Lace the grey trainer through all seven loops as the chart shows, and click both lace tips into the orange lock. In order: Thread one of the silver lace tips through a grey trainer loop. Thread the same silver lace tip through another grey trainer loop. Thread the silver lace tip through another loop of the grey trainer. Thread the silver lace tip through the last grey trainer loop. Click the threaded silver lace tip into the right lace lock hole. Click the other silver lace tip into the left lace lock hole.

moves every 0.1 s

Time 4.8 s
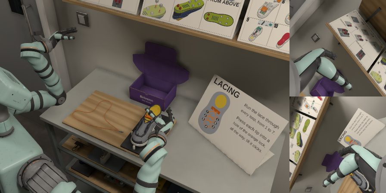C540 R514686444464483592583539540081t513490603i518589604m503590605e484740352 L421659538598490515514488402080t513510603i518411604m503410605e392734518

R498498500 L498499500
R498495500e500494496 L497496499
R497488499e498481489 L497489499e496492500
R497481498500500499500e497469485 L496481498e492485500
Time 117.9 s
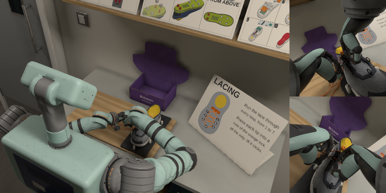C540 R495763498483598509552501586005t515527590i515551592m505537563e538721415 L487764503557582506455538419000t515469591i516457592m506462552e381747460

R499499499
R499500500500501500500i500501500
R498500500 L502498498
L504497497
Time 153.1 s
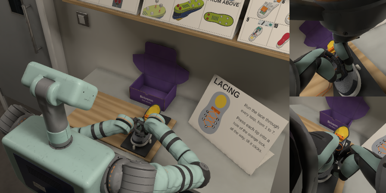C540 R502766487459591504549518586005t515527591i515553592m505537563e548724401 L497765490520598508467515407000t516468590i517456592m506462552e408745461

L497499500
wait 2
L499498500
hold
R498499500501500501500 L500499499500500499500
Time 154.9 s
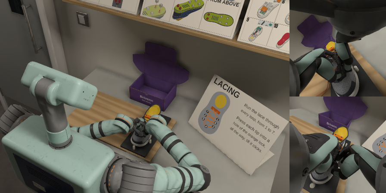C540 R503766487455589508550517585002t514529591i515551591m505537563e548725398 L498765490525597506465514407000t515467589i520458591m506462552e407745462

Rt500504500i501496501 Lt502490495i499510493
Rt500498499i500495500 L502499498t501490495i499508495
Ri501495500
Rt500496500i501495500 Lt502490495i501509494
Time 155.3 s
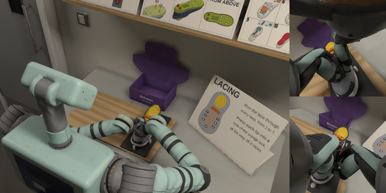C540 R502766487455589508549517585000t514529590i516546592m505537563e548725398 L499765489525597506465514407000t514466589i516459591m506462552e407745462

Rt501500500i500499500
Rt500504499i500498498m500500499
Rt501507498i501496497m500500497
Rt501507497i501495497 Lt502494497i501506496m500499499
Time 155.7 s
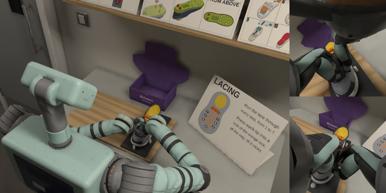C540 R502766487455589508549517585000t514531590i516544591m506537561e548725398 L499765489525597506465514407000t514466589i517459591m506462552e407745462

Rm500500497 Lt501499500i500501499m500499498
Rm500500497 Lt501500500m500500501
Rt501502500i501497499 Li500500499m500501503
Rt500501500m500500497 Lt501498499i501503498m500502505
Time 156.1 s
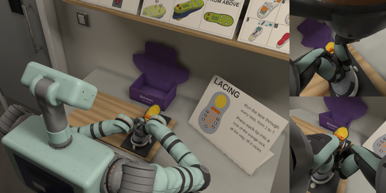C540 R502766487455589508549517585000t515532589i516544591m506537558e548725399 L499765489525597506465514407000t514466589i516458591m506462553e407745461

Rt500502500i500496498 Lt501495498i501505497
Rt500503499i500495497m500500497 Lt501498499i500502498m500501503
Ri501495497 Lt501503500i500496500m499500505
Rt501504498m500500498 Lt501506502i499492501m499500505
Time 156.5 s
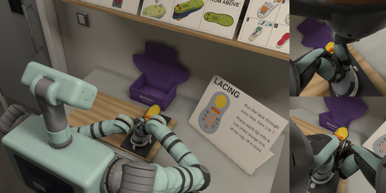C540 R502766487455589508549517585000t514532590i516544591m506537554e548725399 L499765489525597506465514407000t514467589i516456590m505464559e407745461

Ri501494497m500501498 Li499492501m500500504
Lt500505502m500500503
Rt501504499i501495498 Lt500504501
Rt501503499i501496498 Lt501503501
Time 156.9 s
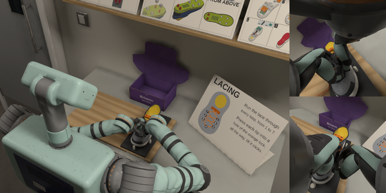C540 R502766487455589508549517585000t515532590i516544591m506538553e548725398 L499765489525597506465514407003t514472590i515449591m505464562e407745461

R499498499t501504498i501495497
R502499497 L498497499502500499500
R505499496t500504498 L497495499503500499500t500499500
R507498495500500499500t500502499i501497498 L497493499504500499500
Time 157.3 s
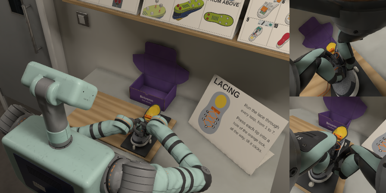C540 R504766486455589508549517585000t515532590i516543591m506538553e549725397 L498764489526596509465517408004t515473591i515449591m505464562e407745461

R510498494499500498500t500501500m500500502 L498491499506500498500
R511496493497500494500i500498498 L499491499506500497500e496498505
R512493494495500490500m500499502 L500491500504500496500
R514488499494499490500t500502499m500499502 L504489501501502493500
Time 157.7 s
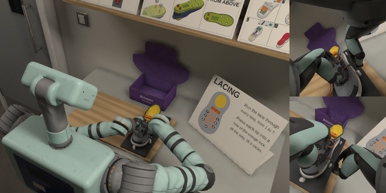C540 R510764483464593503551516585000t515532591i516543591m506537555e551722397 L499760489531594515466526410003t515472591i515449591m505464563e405745463

R516483504493498491500 L508489503499503491500
R518479507493498492500 L513488504496505489500
R519477509493497493500t500502499i500499500 L516487504494506487500
R515480508495497495500t500503499i500498500 L517488504493506486500
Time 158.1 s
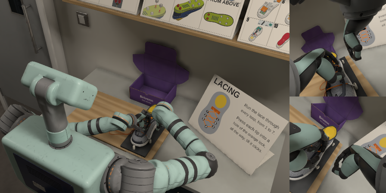C540 R518756487475597493549519585000t515533590i516543590m506537556e553713403 L506755491548588506464526411003t515472591i515449591m505464563e404743466

R509485506497499496500t500503498m500501499 L518488504492507486500
R504491503498500498500t501504498i501497498m500501498 L515489503493506488500e499491512
R500496500t501505498i501496498 L510491502495504491500
Rt501505498i501495498m500500498 L505495500497502495500
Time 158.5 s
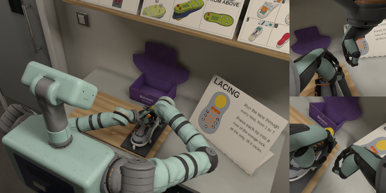C540 R520753488477597490549520584000t515534590i517542590m506538554e553709406 L512752492560580495461524411003t515472591i515449591m505464563e404739471

Rt500503499i500498499m500500498 L501497499499501498500
Rt500501500i500499500m499500500
Rt500501499m500500502
Rm500500503 L492496502
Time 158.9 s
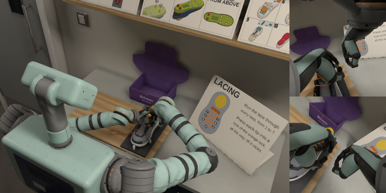C540 R520753488477597490550520584000t514533590i517543591m505537554e553709406 L512751492561579494461524411003t515472591i515449591m505464563e404739471

L481492505
Rm500500502 L471489508
L464487510
L462489511e466493510
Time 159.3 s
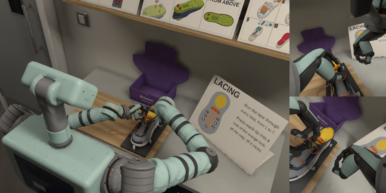C540 R520753488477597490549520584000t514533590i517542591m505537556e553709406 L499747496561579494461524411003t515472591i515449591m505464563e393739473

L464493511
Rt501502499i500498499 L467499511500500501500
L469506510500500503500
L470512510500500505500
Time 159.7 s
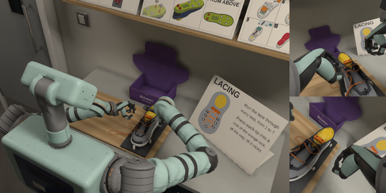C540 R520753488477597490550520584000t515533590i516542591m505537557e553709406 L485748501559581494460523411003t515472591i515449591m505464563e379736475

L470516511501500508500
L471519510501501510500e478488505
L472521509501501510500e481488505
Ri500499499 L475521509501500510500e485490503
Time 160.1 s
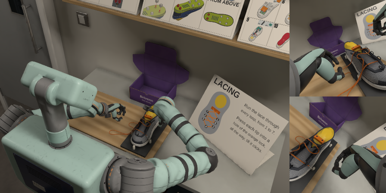C540 R520753488477597490550520584000t515533590i516542591m505537557e553709406 L472758506547588495457518412003t515472591i515449591m505464563e368732476

L479519508501500510500
L484514506501500509500
L489509503501500506500
L494504501500501503500
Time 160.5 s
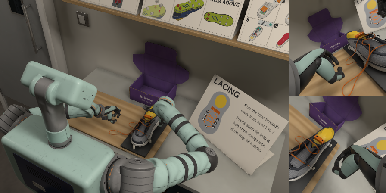C540 R520753488477597490550520584000t515533590i516543591m505537557e553709406 L465764508537593496454514412003t515472591i515449591m505464563e365729476

hold
hold
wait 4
L501499498
hold
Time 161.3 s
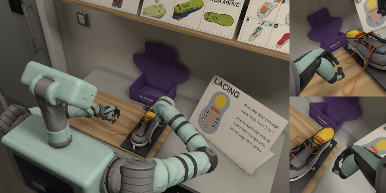C540 R520753488477597490550520584000t515533590i516543591m505537557e553709406 L465765508537593495454514412003t515472591i515449591m505464563e365729477

hold
L500500499
L500508498499499502500
L500516497497499504500
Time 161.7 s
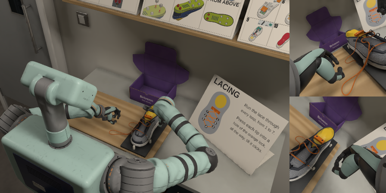C540 R520753488477597490550520584000t515533590i516543591m505537557e553709406 L465766508536593495454512412003t515472591i515449591m505464563e365730476

L501522497495500505500
L501526497494500505500
L501525498495500505500
L501520498497500503500
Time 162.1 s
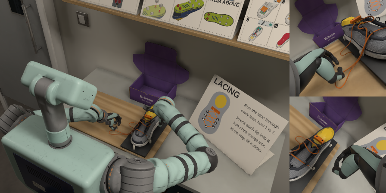C540 R520753488477597490550520584000t515533590i516543591m505537557e553709406 L465778507529595487454502411003t515472591i515449591m505464563e369732476

L500515498499500502500
L499511498
L499508498
L499507499
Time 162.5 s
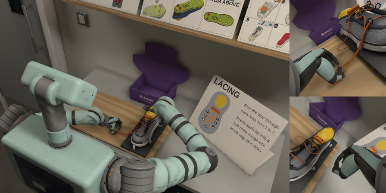C540 R520753488477597490550520584000t515533590i516543591m505537557e553709406 L465783507527595486454500411003t515472591i515449591m505464563e370734474

L500504500
L500502500
hold
hold
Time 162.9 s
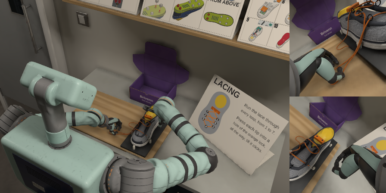C540 R520753488477597490550520584000t515533590i516543591m505537557e553709406 L465785507527595486454500411003t515472590i515449591m505464563e371734474

Lt500499499i500502499
Lt500495498i501505498m500500498
Lt500491496i501509496m500500497
Ri500498499 L500501499t500490496i501509496
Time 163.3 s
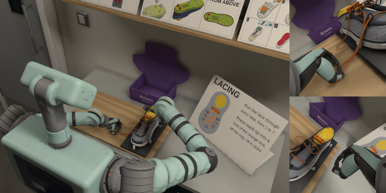C540 R520753488477597490550520584000t515533590i516543591m505537557e553709406 L465785507527595486454500411000t515469588i516454589m505464561e371734474

L500499499m500500497
L499491499t501494498i501505498m500500497
L499483499t501494498
L498475499t501493498i501505499m500500497e496490509
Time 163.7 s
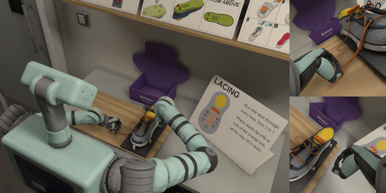C540 R520753488477597490550520584000t515533590i516542591m505537557e553709406 L465783507527595486454500411000t515466588i516457588m505463558e370734475

L497470500t499502502i499498503m500500505e494487511
L494471501502500500500t499498502i499501502e493489508
Ri500499499 L492473502504500500500t500500501i499500501e491490505
L494481501504500500500t501495497i501505497m500499500
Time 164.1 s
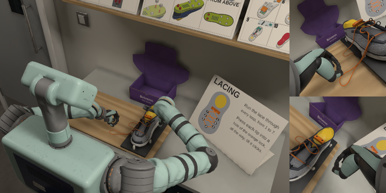C540 R520753488477597490550520584000t515533590i516542591m505537557e553709406 L463770508527596489454503411000t514466590i516456591m505464562e366729478

Ri500499500 Lt501493496i501507496m500500497
L499498499501500500500t500498499i500502499
Lt500499500i500501500m500500497
Lm500500497
